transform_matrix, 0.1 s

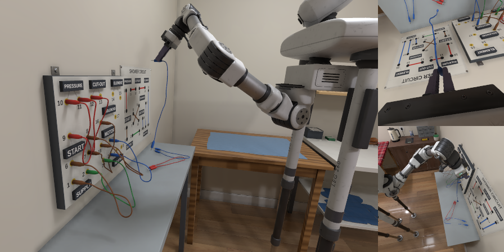R 765 -208 1308, 58 -7 -81, 13 99 0, 11. Base. Camera 615 773 1247, 0 -97 -24, -100 -1 6
matrix: -0.805 0.129 0.580 0.765 0.106 0.992 -0.073 -0.208 -0.584 0.003 -0.812 1.308; gripper: 0.011
base: 0.000 0.000 0.000

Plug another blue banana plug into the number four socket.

gripper: 0.000
